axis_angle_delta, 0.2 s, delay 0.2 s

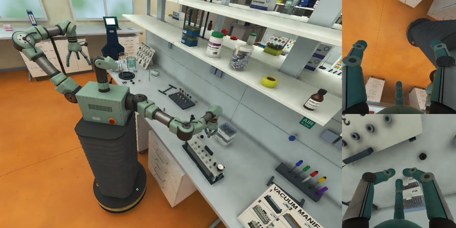R 52 -746 1057, 2 -10 -99, 96 -26 5, 20, tips 0 -18 147, 16 9 146, -16 9 146. L 320 319 1366, 0 0 -100, 0 -100 0, 142, tips 0 82 147, 71 -41 147, -71 -41 147. Base. Camera -778 -432 1903, 77 0 -64, 9 -99 11

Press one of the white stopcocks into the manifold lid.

right position: 13.4 1.7 -0.9; rotation: -0.16 -0.10 0.98 7.9; gripper: 2.2; thumb: 0.0 -0.1 0.0; index: 0.1 0.1 0.0; middle: -0.1 0.0 0.0
left position: 0.0 0.0 0.0
base: 0.0 0.0 0.0
